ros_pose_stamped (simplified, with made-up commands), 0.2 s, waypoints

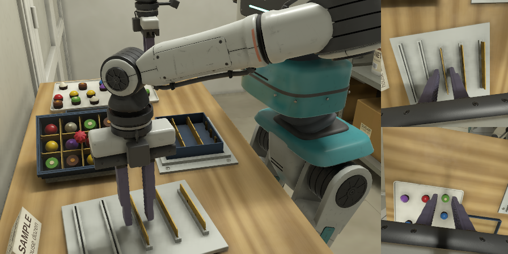R 323 -334 87, 0 0 -100, 14 99 0, 37. L 527 264 33, 0 0 -100, -100 2 0, 27. Base. Camera 647 807 475, -33 -83 -45, -93 37 0
right_pose: {position: {x: 0.3234, y: -0.3336, z: 0.0874}, orientation: {x: -0.071, y: -0.997, z: 0.001, w: 0.001}}
right_gripper: {position: 0.0373}
left_pose: {position: {x: 0.5268, y: 0.2640, z: 0.0325}, orientation: {x: 0.701, y: -0.714, z: 0.000, w: 0.000}}
left_gripper: {position: 0.0267}
base: {forward: 0.0000, left: 0.0000, turn_left: 0.000}

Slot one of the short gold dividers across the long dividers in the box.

left_pose: {position: {x: 0.5268, y: 0.2640, z: 0.0324}, orientation: {x: 0.701, y: -0.714, z: 0.000, w: 0.000}}
left_gripper: {position: 0.0047}
base: {forward: -0.0002, left: 0.0000, turn_left: 0.000}
